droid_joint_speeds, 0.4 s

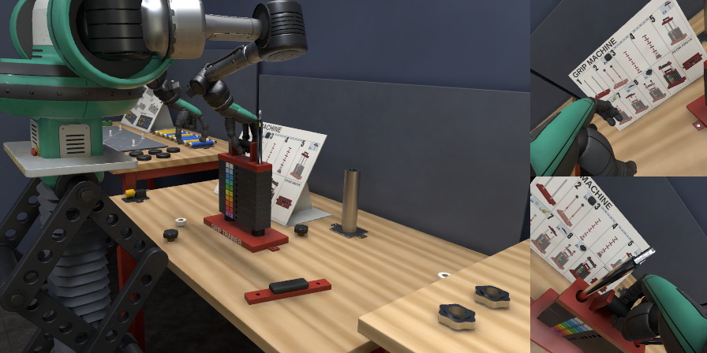R joints 95 10 -108 103 48 -81 97, 436 72 241, 5 -11 -99, 100 7 4, 0, tips 14 42 123, 19 53 125, 4 59 122, -13 53 121, -28 62 108. L joints 50 91 -68 125 50 -46 51, 421 343 230, 0 0 -100, -100 -1 0, 65, tips 15 -7 124, 24 -86 125, 6 -87 125, -10 -40 66, -21 -39 60. Torso joints 346. Base. Camera -227 -940 483, 57 78 -25, 81 -59 2

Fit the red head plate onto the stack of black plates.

[-0.01, 0.00, -0.01, 0.00, -0.01, 0.01, 0.00, 0.96, 0.000, -0.050, 0.018, 0.000, 0.044, 0.015, 0.000, 0.008, 0.001, 0.000, 0.008, 0.001, 0.000, 0.012, 0.001, 0.00, 0.00, 0.00, 0.00, 0.00, 0.00, 0.00, 0.32, 0.000, 0.000, 0.000, 0.000, 0.000, 0.000, 0.000, 0.000, 0.000, 0.000, 0.000, 0.000, 0.000, 0.000, 0.000, 0.000, 0.000, 0.000, 0.000]
